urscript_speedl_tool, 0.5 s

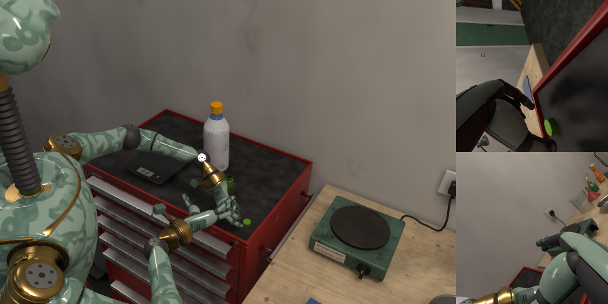R -36 688 770, 9 0 100, 100 1 -9, 81, tips 13 -23 96, 17 101 99, 3 102 98. L 48 834 846, 67 74 4, -6 0 100, 34, tips 13 -6 105, 13 -69 105, 5 -36 63. Camera 867, 1 58 81, 100 -2 0

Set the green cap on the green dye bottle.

speedl(in_tool([0.000, 0.000, 0.000, 0.00, 0.00, 0.00]), a=5) # right
rq_move(0) # right
set_thumb([0.000, 0.000, 0.000]) # right
set_index([0.000, 0.000, 0.000]) # right
set_middle([0.000, 0.000, 0.000]) # right
speedl(in_tool([0.000, -0.001, 0.050, 0.00, 0.00, 0.00]), a=5) # left
rq_move(183) # left
set_thumb([0.001, -0.011, -0.001]) # left
set_index([0.001, 0.009, -0.002]) # left
set_middle([0.000, 0.000, -0.003]) # left
